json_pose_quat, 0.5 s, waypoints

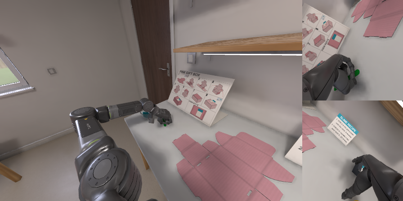R 377 -304 971, 9 2 -100, 97 23 9, 96, tips 15 -11 123, 24 104 125, 6 104 126, -10 40 66, -22 39 60. L 368 549 798, 8 19 -98, -93 37 0, 0, tips 17 -40 105, 22 -49 106, 6 -44 65, -10 -42 58, -21 -41 53. Base. Head 65 26. Camera 111 83 1294, 31 81 -49, 89 -43 -14
{"right": {"position": [0.377, -0.304, 0.971], "rotation": [0.029, 0.618, 0.785, 0.033], "gripper": 0.096, "thumb": [0.015, -0.011, 0.123], "index": [0.024, 0.104, 0.125], "middle": [0.006, 0.104, 0.126], "ring": [-0.010, 0.040, 0.066], "little": [-0.022, 0.039, 0.060]}, "left": {"position": [0.368, 0.549, 0.798], "rotation": [0.089, -0.559, 0.823, 0.057], "gripper": 0.000, "thumb": [0.017, -0.040, 0.105], "index": [0.022, -0.049, 0.106], "middle": [0.006, -0.044, 0.065], "ring": [-0.010, -0.042, 0.058], "little": [-0.021, -0.041, 0.053]}, "base": [0.000, 0.000, 0.000], "head": [1.130, 0.448]}

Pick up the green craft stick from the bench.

{"right": {"position": [0.377, -0.303, 0.971], "thumb": [0.015, -0.011, 0.124], "middle": [0.006, 0.105, 0.126], "little": [-0.021, 0.039, 0.060]}, "left": {"position": [0.365, 0.540, 0.793], "rotation": [0.086, -0.558, 0.824, 0.059], "thumb": [0.018, -0.047, 0.102], "index": [0.021, -0.044, 0.103], "middle": [0.006, -0.044, 0.064], "ring": [-0.010, -0.042, 0.057], "little": [-0.021, -0.042, 0.051]}}
